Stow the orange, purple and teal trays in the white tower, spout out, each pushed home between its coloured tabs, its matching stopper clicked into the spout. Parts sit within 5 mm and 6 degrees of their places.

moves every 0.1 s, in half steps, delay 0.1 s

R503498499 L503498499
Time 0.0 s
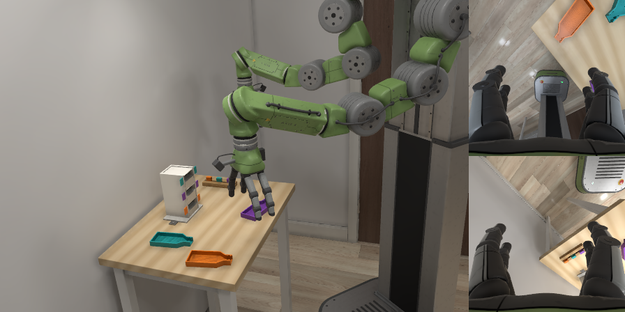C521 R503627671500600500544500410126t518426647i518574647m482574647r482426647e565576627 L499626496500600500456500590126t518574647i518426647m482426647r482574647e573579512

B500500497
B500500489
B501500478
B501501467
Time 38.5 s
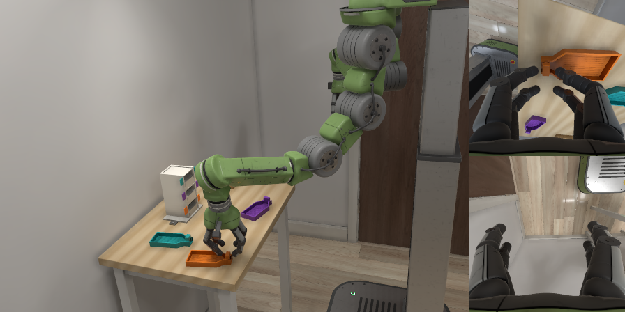C521 R610641727500600500462500408126t518426647i518574647m482574647r482426647e618592652 L481662503503598519401500515026t518521646i518479647m482480646r482520646e549609522

L499474497488454500500t500514500i500487500m500486500r500514500
L498482496482434499500t500517500i500483500m500483500r500517500
L493490496480420495500t500514500i500485500m500485500r500515500
L493496496483414494500
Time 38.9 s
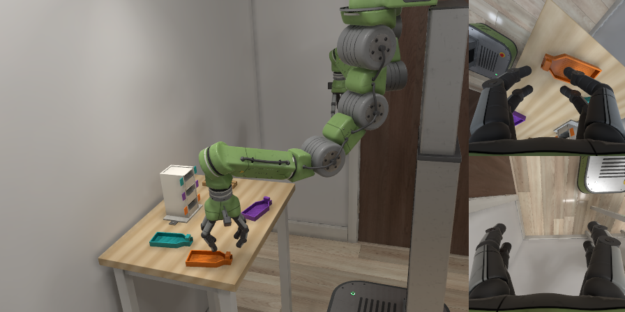C521 R610641727500600500462500408126t518426647i518574647m482574647r482426647e618592652 L479658502498600506408500462064t518540647i518461647m482461647r482539647e551611525

L492500493487412494500
L492502493491412495500
L494504491498414496500
L495504492501420498500
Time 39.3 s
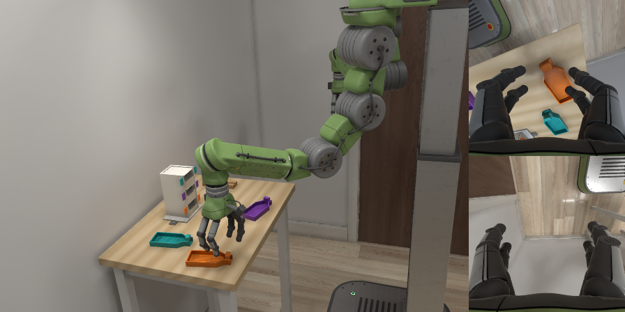C521 R610641727500600500462500408126t518426647i518574647m482574647r482426647e618592652 L478658500500600500443500418068t518542647i518458647m482458646r482541646e549612525

L497504493500430500500
L496502495500450500500
L498502499500472500500
L501500498500488500500
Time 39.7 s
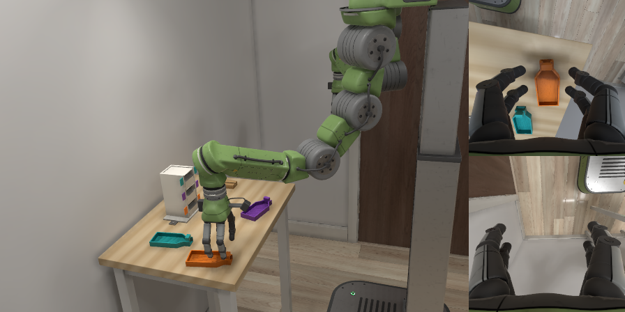C521 R610641727500600500462500408126t518426647i518574647m482574647r482426647e618592652 L477659499500600500479500402068t518542647i518458647m482458646r482542646e547613525

hold
hold
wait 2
L502506501
L502516501
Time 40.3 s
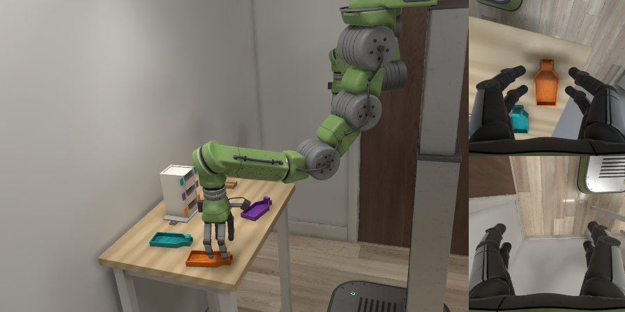C521 R610641727500600500462500408126t518426647i518574647m482574647r482426647e618592652 L477659499500600500480500402068t518542647i518458647m482458646r482542646e547613525

L501526498500498500500
L501534498
L501534498
L503530499t500497500i500503500m500503500r500497500
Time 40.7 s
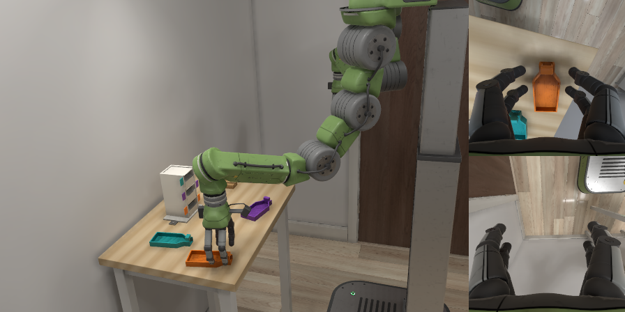C521 R610641727500600500462500408126t518426647i518574647m482574647r482426647e618592652 L477666499501600500481500402068t518542647i518458647m482458646r482542646e548614525

L503518499t500492500i500508500m500508500r500492500
L502508501t500488500i500512500m500512500r500488500
Lt500488500i500512500m500512500r500488500
Lt500488500i500512500m500508500r500492500
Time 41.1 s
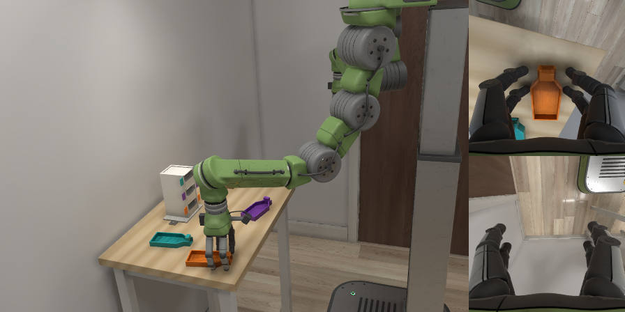C521 R610641727500600500462500408126t518426647i518574647m482574647r482426647e618592652 L477669499500600500481500402051t518533647i518466647m482466647r482535647e548615525

Lt500487500i500512500m500499500r500501500
Lt500496499i500505499m500507499r500493499
Lt500487494i500521491m500527492r500473492
L501500498t500474485i500538477m500548478r500452478
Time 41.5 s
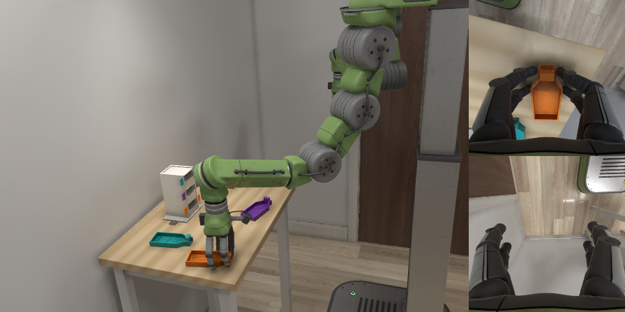C521 R610641727500600500462500408126t518426647i518574647m482574647r482426647e618592652 L477669499500600500481500402027t518521646i518478646m482466647r482534647e549615525

Lt500465478i500547466m500559464r500441464
Lt500467480i500545469r500442465
hold
Lr500443466
hold
L503494499
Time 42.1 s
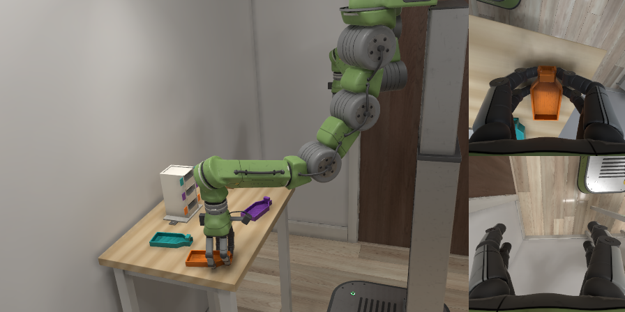C521 R610641727500600500462500408126t518426647i518574647m482574647r482426647e618592652 L477669499500600500481500402021t518518644i518481644m482468646r482532646e549615525

L502486501
L501472505
L503462514500502500500
L506462536500504500500
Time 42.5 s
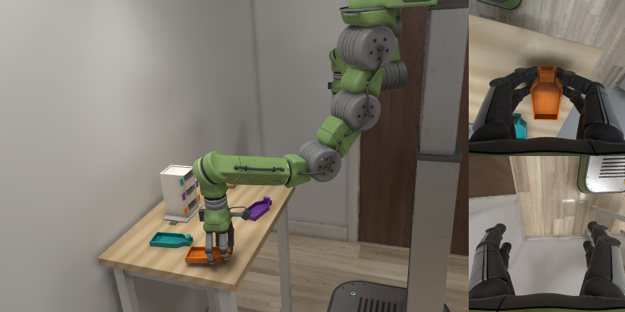C521 R610641727500600500462500408126t518426647i518574647m482574647r482426647e618592652 L477663502500600500480500402021t518518644i518481644m482467646r482532646e549614525

L509468562500506500500
L512476580500508500500
L515484595500508500500
L516490601500510500500
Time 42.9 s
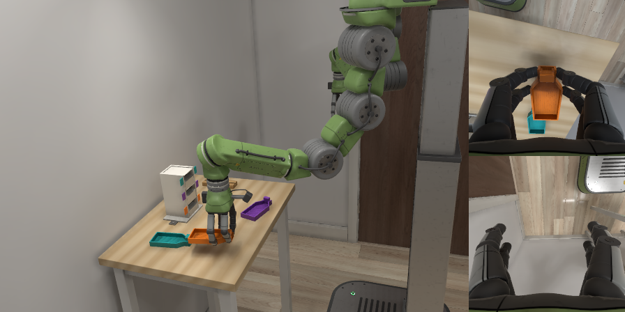C521 R610641727500600500462500408126t518426647i518574647m482574647r482426647e618592652 L480659520500600499475499403021t518518644i518481644m482467646r482532646e553615532

L516494601501510498500
L514498600503510499500
L514504600503510499500
L512508596503510499500t501469482i500545470m500558464
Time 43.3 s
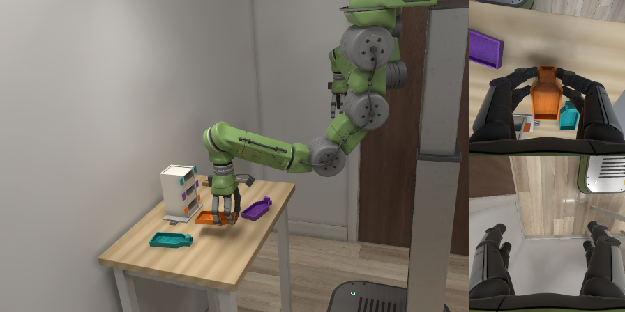C521 R610642727500600500462500408126t518426647i518574647m482574647r482426647e618592652 L482659540500600499468499405021t518518644i518481644m482467646r482532646e556617538

L509508590502508501500
L500508573502506501500
L492508551
L488504528501502498500
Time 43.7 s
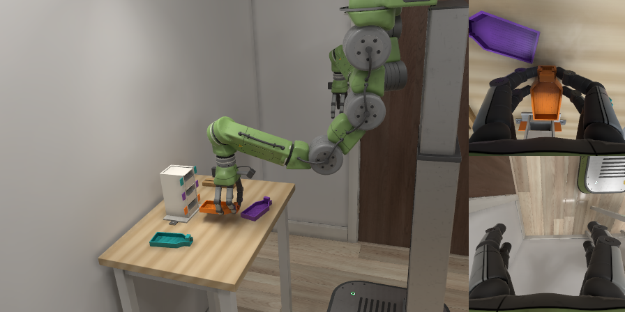C521 R610642728500600500462500408126t518426647i518574647m482574647r482426647e618592652 L482661556500600500464500407021t519518644i518481644m482468646r482532646e556617542

L489502510
hold
hold
L501498498501500503500
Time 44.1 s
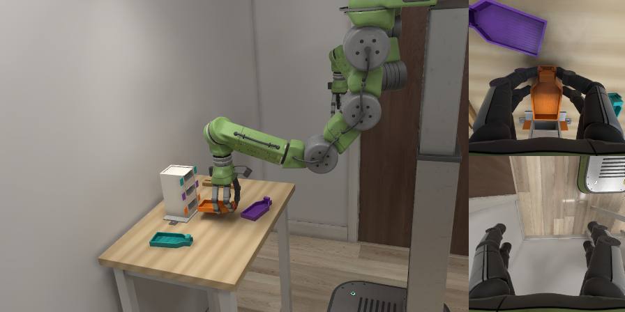C521 R610642727500600500462500408126t518426647i518574647m482574647r482426647e618592652 L481661557501600500463500407021t519518644i518481644m482468646r482532646e554617543

hold
hold
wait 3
L502498497
hold
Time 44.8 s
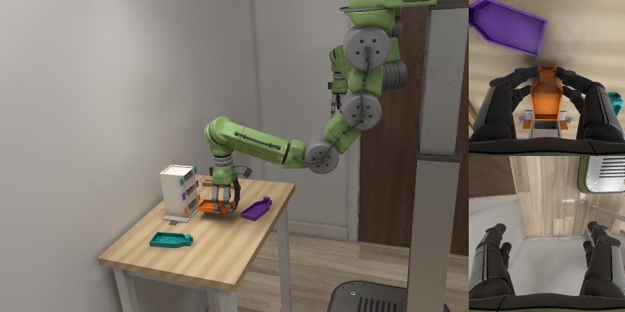C521 R610642727500600500462500408126t518426647i518574647m482574647r482426647e618592652 L481661557500600500463500407021t519518644i518481644m482468646r482532646e554617543

hold
L501500498
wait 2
L498498499
L493500500502502501500
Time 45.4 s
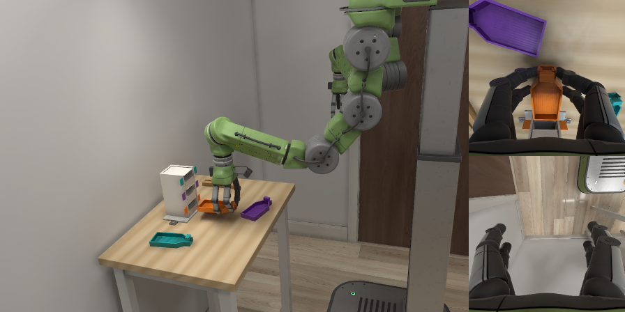C521 R610642727500600500462500408126t518426647i518574647m482574647r482426647e618592652 L481661557500600500463500407021t519518644i518481644m482468646r482532646e554617543

L486502503
L480502506501502503500t499469483i500545471r500443465
L476500509501504503500
L474500508
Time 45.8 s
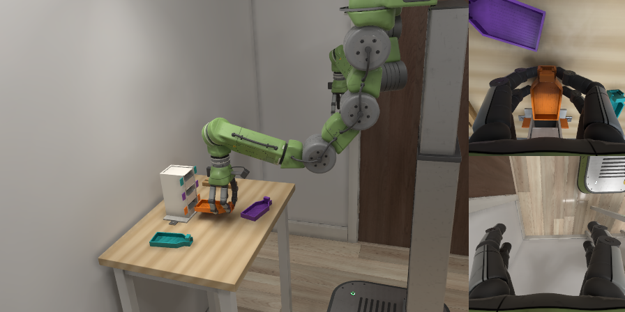C521 R610642727500600500462500408126t518426647i518574647m482574647r482426647e618592652 L477662559499600500462500408021t518518644i518481644m482468646r482532646e551616544

L473500509
L472500511
L467500512
L463500515t500476488i500536481m500548476r500453477
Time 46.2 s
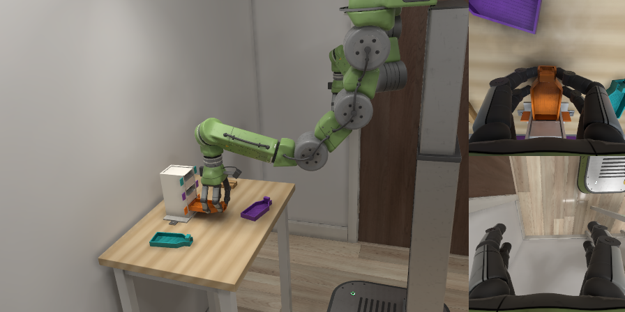C521 R610642727500600500462500408126t518426647i518574647m482574647r482426647e618592652 L470662561499600500461500408021t518518644i518481644m482468646r482532646e544614546

L460500516t500491497i500513496m500519496r500482496
L463498515t500501500i500500501m500500501r500500501
L472498511t500501500i500499500m500499500r500501500
L481498507t500501500i500499500m500499500r500501500
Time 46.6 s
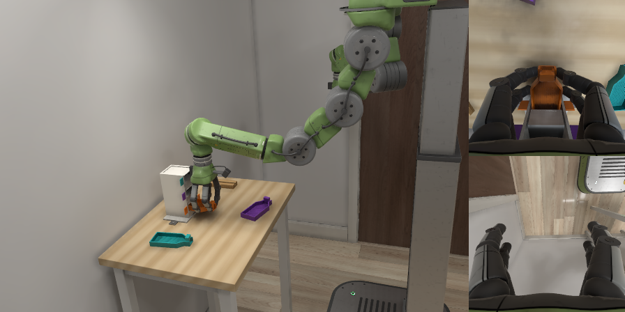C521 R610642727500600500462500408126t518426647i518574647m482574647r482426647e618592652 L462662565499600500461500408025t518521645i518480645m482466647r482534647e537610548

L492500502t500501499i500499499m500499499r500501499
L498500499t500507500i500493500m500495500r500504500
Lt500518501i500482501m500488500r500511500
Lm500491500r500509500
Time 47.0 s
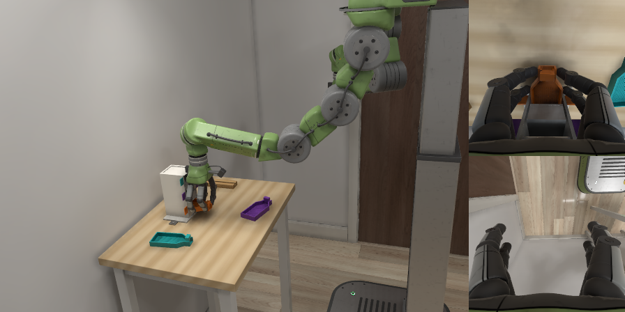C521 R610642727500600500462500408126t518426647i518574647m482574647r482426647e618592652 L460662565499600500461500408034t518525645i518475645m482462646r482537646e536609548

Lt501510501i500489501m500496500r500504500
Lm500502500r500499500
Lm500504500r500497500
L508498495m500505500r500496500
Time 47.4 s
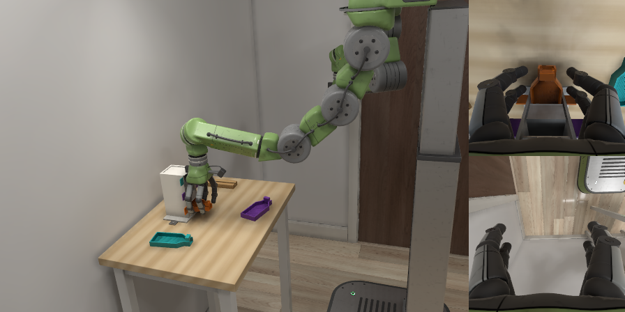C521 R610642727500600500462500408126t518426647i518574647m482574647r482426647e618592652 L460662565499600500461500408062t519539646i518462646m482457647r482543646e536609548

L514498492i500499500m500503500
L522498490499500497500
L529498487t500498500i500503500m500503500r500497500
L522498490t500492500i500509500m500508500r500492500
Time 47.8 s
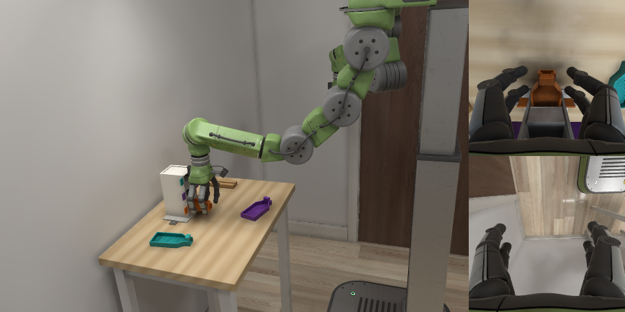C521 R610642727500600500462500408126t518426647i518574647m482574647r482426647e618592652 L463662564499600500461500408062t519539646i518461646m482460647r482540646e539611547

L511498493t500488500i500512500m500512500r500488500
L501500498t500496500i500506500m500506500r500494500
L495500501t500483496i500525493m500526493r500474493
L484498507t500498500i500502500m500503500r500497500
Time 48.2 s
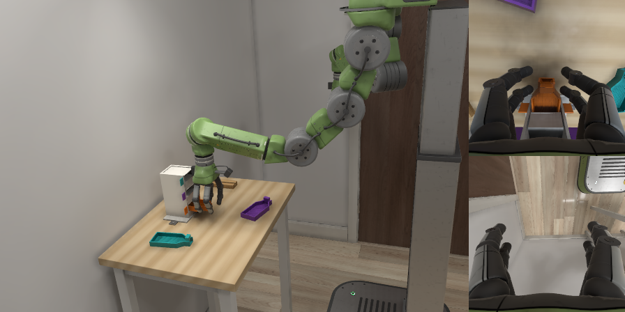C521 R610642727500600500462500408126t518426647i518574647m482574647r482426647e618592652 L465662563500600500461500408037t519527646i518475645m482474646r482526645e539611547

L478498510t500491498i500513497m500513497r500487497
L476498509t500505502i500491503m500493503r500507503
L481498507m500494502r500506502
L488498504500500500500m500493502r500507502
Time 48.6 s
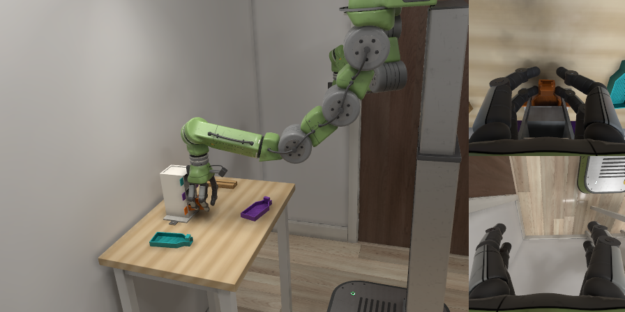C521 R610642727500600500462500408126t518426647i518574647m482574647r482426647e618592652 L460662565500600500461500408032t519525646i518477646m482475647r482525646e535608548

L492498502m500496501r500504501
Lm500498500
Lr500501500
hold
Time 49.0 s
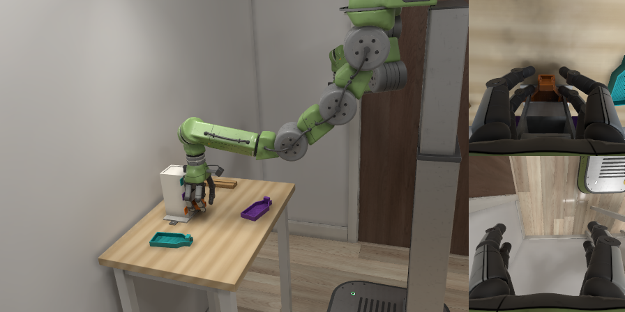C521 R610642727500600500462500408126t518426647i518574647m482574647r482426647e618592652 L459662566500600500461500408037t519526646i518473646m482471647r482529647e534607549

Lm500501499r500499499
hold
Lm500502499
Lr500498500
L507498497m500502500
L516496493m500502500r500497500
L533494488500496500500m500502500
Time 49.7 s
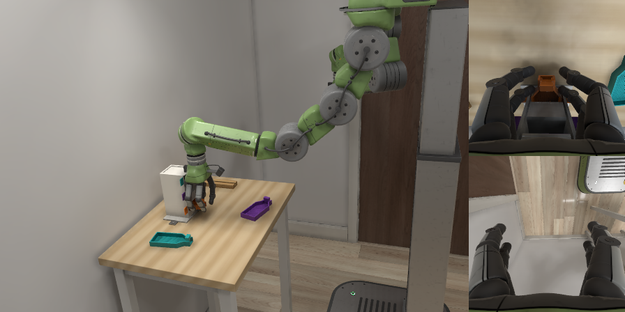C521 R610642727500600500462500408126t518426647i518574647m482574647r482426647e618592652 L460662566500600500461500408037t519526646i518473646m482472646r482528647e535608548

L554492484500488500500t500502500i500498500m500499500r500501500
L574490489500472500500t500507500i500493500m500493500r500507500
L589486500500452500500t500513500i500487500m500488500r500513500
L597488514501432498500t500513500i500487500m500487500r500513500
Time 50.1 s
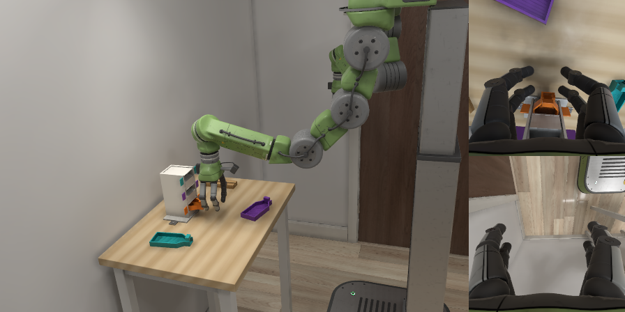C521 R610641727500600500462500408126t518426647i518574647m482574647r482426647e618592652 L475659564499600500481500402050t519533646i518467647m482467646r482533647e548615546

L599490523499416497500
L598494527499410497500
L597500529501408498500i500498500
L594506527501414498500
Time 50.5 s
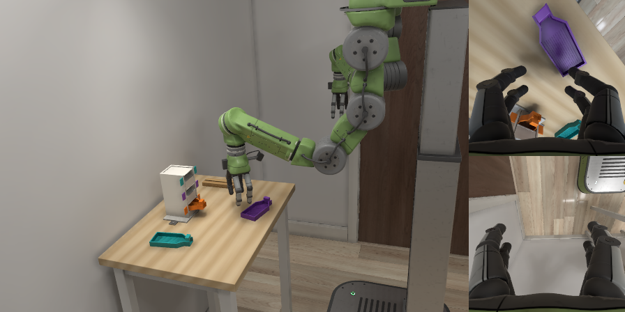C521 R610642728500600500462500408126t518426647i518574647m482574647r482426647e618592652 L496658570499600500544500410067t519542646i518459647m482459646r482541647e565620544

L585508521499424497500
L563508515499442497500
L539506509501464498500
L518504504501482498500
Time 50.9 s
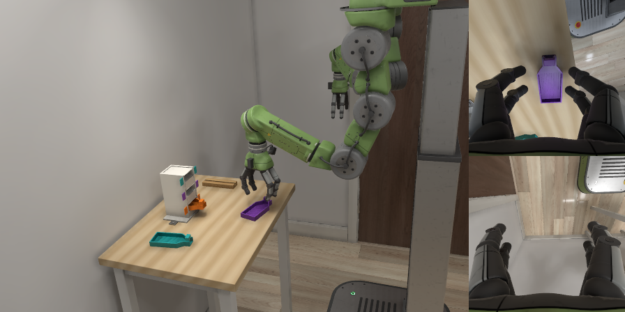C521 R610642728500600500462500408126t518426647i518574647m482574647r482426647e618592652 L510659574500600500579500438068t519542646i518459647m482459646r482541647e575623541

hold
hold
hold
hold
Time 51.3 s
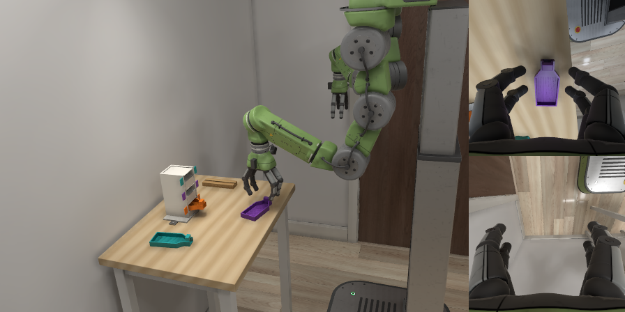C521 R610642728500600500462500408126t518426647i518574647m482574647r482426647e618592652 L510660574500600500579500439068t519542646i518458647m482459646r482541647e575623541

L504506498
L504516498
L501526498
L501534498
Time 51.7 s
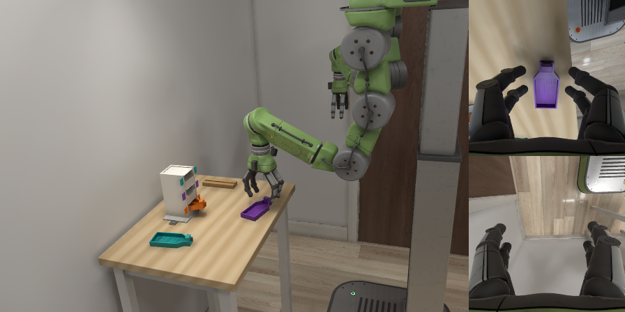C521 R610642728500600500462500408126t518426647i518574647m482574647r482426647e618592652 L511663574500600500579500439068t519542646i518458647m482459646r482541647e576624541

L502534497
L502530497t500497500i500503500m500503500r500497500
L501518498t500492500i500508500m500508500r500492500
L501508498t500488500i500512500m500512500r500488500
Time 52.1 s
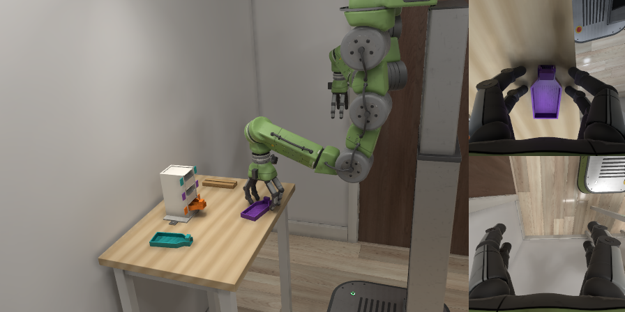C521 R610642727500600500462500408126t518426647i518574647m482574647r482426647e618592652 L511669573500600500579500439062t519539646i518461647m482461646r482539647e577625540

Lt500488500i500512500m500512500r500488500
Lt500488500i500512500m500503500r500492500
Lt500488500i500512500m500499500r500500499
Lt500498500i500505499m500507499r500493499
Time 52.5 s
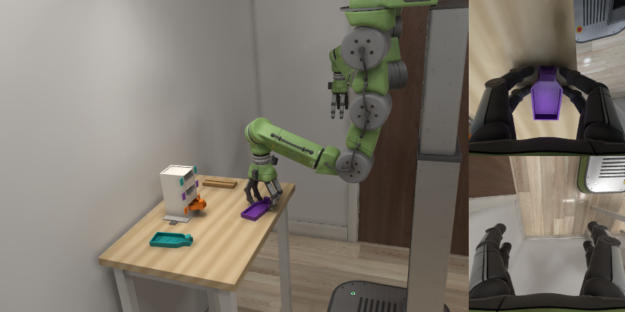C521 R610642728500600500462500408126t518426647i518574647m482574647r482426647e618592652 L511669573500600500579500439032t519523647i518475647m482465647r482534647e577625540

Lt500488495i500521492m500528492r500473492
Lt500475486i500538478m500547479r500453479
Lt500465478i500547466m500558464r500441464
Lt500467480i500545468m500558465
hold
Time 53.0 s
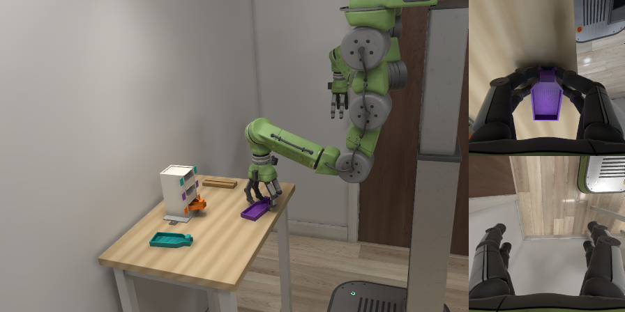C521 R610642728500600500462500408126t518426647i518574647m482574647r482426647e618592652 L511670573500600500579500439021t519518644i518482644m482468646r482532646e578625540

Lr500442466
L501498498
L501494498
L501486498
L498472496502504501500
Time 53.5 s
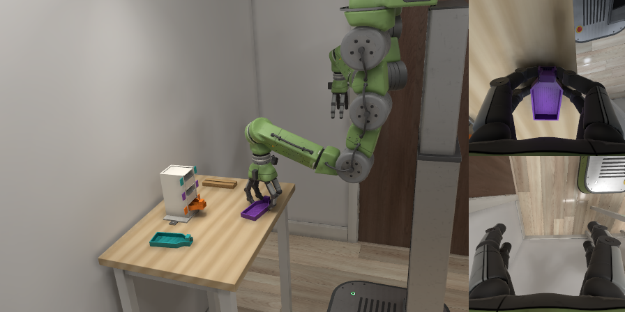C521 R610642728500600500462500408126t518426647i518574647m482574647r482426647e618592652 L511668574500600500579500439021t519518644i518482644m482468646r482532646e577625540

L491458492500514500500
L477452484500532500500
L461454476500550500500
L447458468500568500500
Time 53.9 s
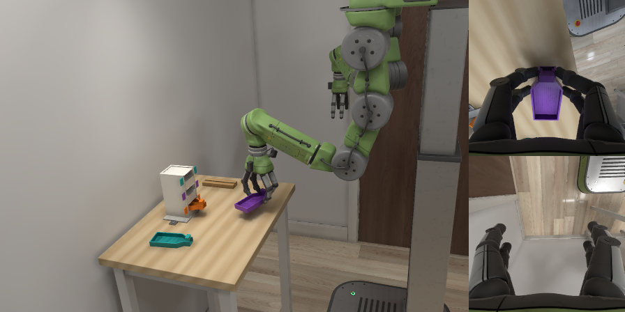C521 R610642728500600500462500408126t518426647i518574647m482574647r482426647e618592652 L506659571500600500563500423021t519518644i518482644m482468646r482532646e572623542

L438460463500580500500t499469482i500545469
L436464459500584500500
L438468460500584500500
L438474463499582502500
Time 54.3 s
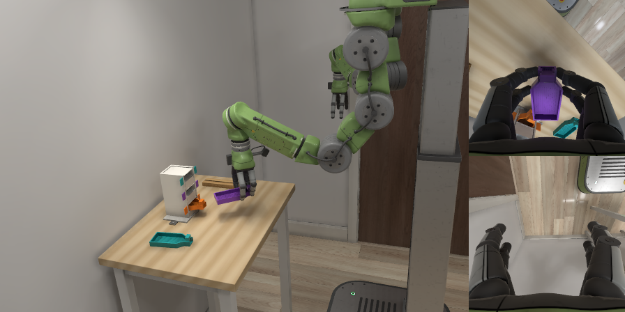C521 R610642727500600500462500408126t518426647i518574647m482574647r482426647e618592652 L492651563501600501508500400021t518518644i518482644m482468646r482532646e561615543

L440478468499576502500
L446484477499558502500
L454492486499540502500
L470498496499520502500
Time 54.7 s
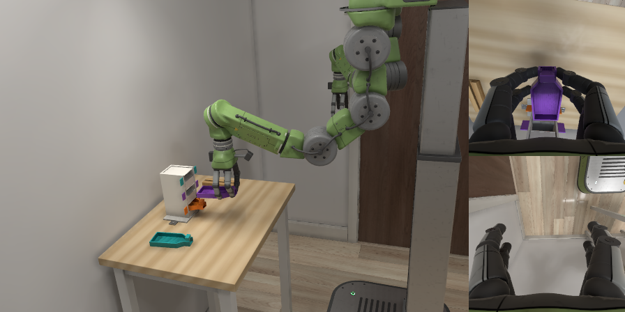C521 R610642727500600500462500408126t518426647i518574647m482574647r482426647e618592652 L479648558501600500462500407021t518518644i518482644m482468646r482532646e551610544

L486498501501506503500
L496500502
L500498500
L503498499500500500500
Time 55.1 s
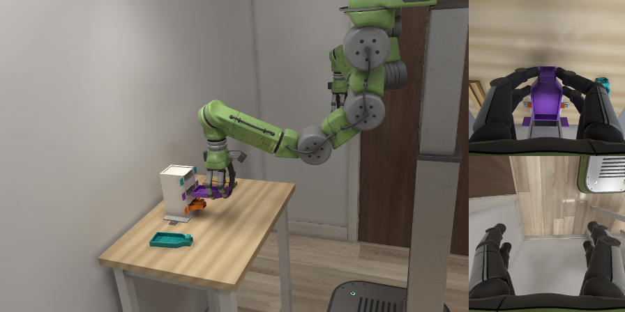C521 R610642727500600500462500408126t518426647i518574647m482574647r482426647e618592652 L477648558500600500461500408021t518518644i518482644m482468646r482532646e549610544

hold
hold
hold
L498500499
L495502501501500503500
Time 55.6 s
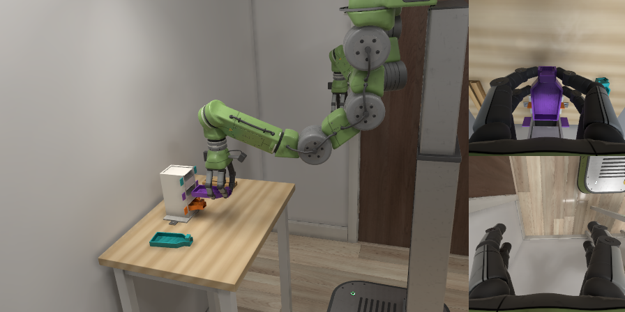C521 R610642727500600500462500408126t518426647i518574647m482574647r482426647e618592652 L477648558500600500461500408021t518518644i518482644m482468646r482532646e549610544

L487502506501500505500
L480502509501498505500
L475500510
L469500512
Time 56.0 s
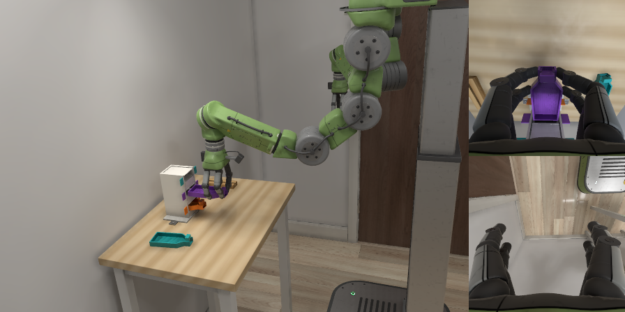C521 R610642727500600500462500408126t518426647i518574647m482574647r482426647e618592652 L473649560497600500462499408021t518518644i518482644m482468646r482532646e546610545

L463500515
L459500517t500476488i500536479m500547477r500453477
L459500517t500491497i500514495m500518496r500482496
L461500514t500501500i500500501m500500501r500500501
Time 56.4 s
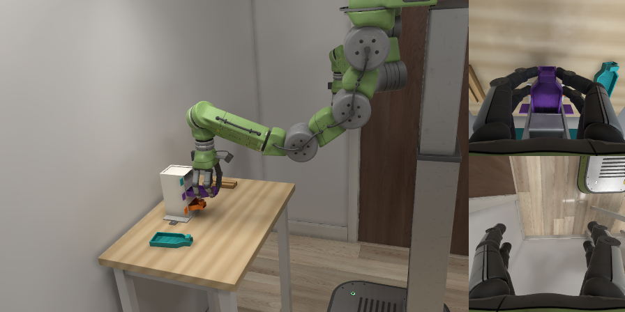C521 R610642727500600500462500408126t518426647i518574647m482574647r482426647e618592652 L464649564498600500462500408022t518519644i518481644m482467646r482533646e538607547

L470498510t500501500i500499500m500499500r500501500
L481498507t500501500i500499500m500499500r500501500
L492500502t500501500i500499500m500499500r500501500
Lt500507500i500493500m500495500r500504500
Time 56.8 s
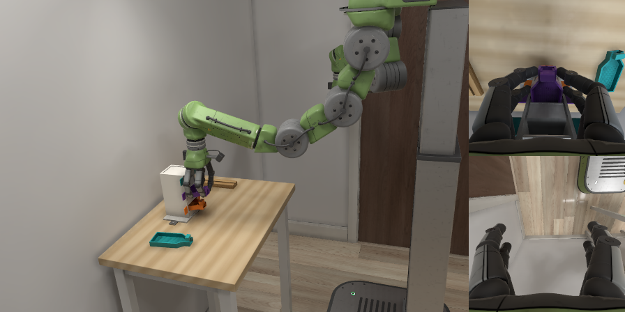C521 R610642727500600500462500408126t518426647i518574647m482574647r482426647e618592652 L459650566497600501462500408028t518522645i518479645m482465646r482536646e534605549

Lt500518501i500481501m500488500r500511500
Lt500516501m500490500r500509500
Lt500510501i500488501m500496500r500504500
Lm500502500r500499500
